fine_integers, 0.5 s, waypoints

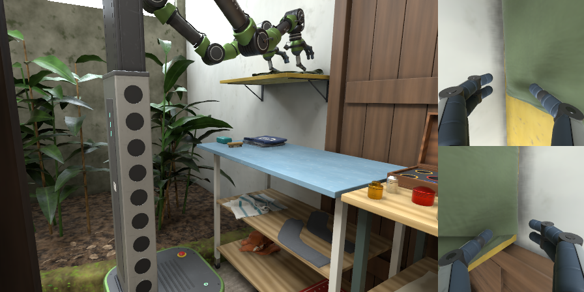R 802 -71 1258, 77 11 -63, 62 8 78, 61, tips 0 -40 145, 12 38 147, -12 38 147. L 808 116 1258, 76 -16 -63, -62 13 -78, 61, tips 0 40 145, 12 -38 147, -12 -38 147. Base. Camera -349 -1060 1073, 51 84 -18, 85 -52 0
80194,-7075,125806,15860,18191,8731,6066,0,-3964,14538,1152,3803,14677,-1151,3821,14687,80823,11589,125777,-15345,18866,-9066,6095,0,3962,14540,1152,-3841,14682,-1151,-3845,14676,0,0,0

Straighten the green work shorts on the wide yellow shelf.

80289,-7118,126366,15834,18168,8750,6037,0,-3940,14535,1151,3890,14633,-1151,3790,14683,81024,11592,126355,-15266,18760,-9195,6116,0,4019,14554,1151,-3889,14650,-1151,-3822,14693,-57,-39,-1
